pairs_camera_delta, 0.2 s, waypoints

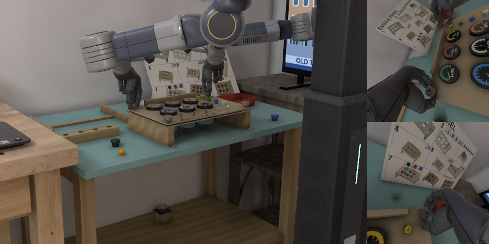R 91 -113 1886, 0 96 28, -8 -27 96, 32, tips 15 23 124, 24 70 125, 6 71 126, -10 40 64, -21 39 59. L -167 -61 1700, -2 96 27, -24 26 -94, 32, tips 15 -24 124, 23 -71 125, 6 -70 125, -10 -40 66, -22 -40 59. Base. Camera 500, 1 -96 -27

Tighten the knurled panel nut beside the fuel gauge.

R: position x=+0 y=+0 z=-1 rotation rx=+0.2 ry=-16.9 rz=-4.4 grip=+1 thumb thumb_x=+0 thumb_y=+0 thumb_z=+0 index index_x=+0 index_y=+1 index_z=+0 middle middle_x=+0 middle_y=+0 middle_z=+0 ring ring_x=+0 ring_y=+0 ring_z=+2 little little_x=+0 little_y=+0 little_z=+0 | L: position x=+0 y=+0 z=+0 rotation rx=+0.0 ry=-16.7 rz=-5.3 grip=-1 thumb thumb_x=+0 thumb_y=+0 thumb_z=+0 index index_x=+0 index_y=+0 index_z=+0 middle middle_x=+0 middle_y=+0 middle_z=+0 ring ring_x=+0 ring_y=+0 ring_z=+1 little little_x=+0 little_y=+0 little_z=+0
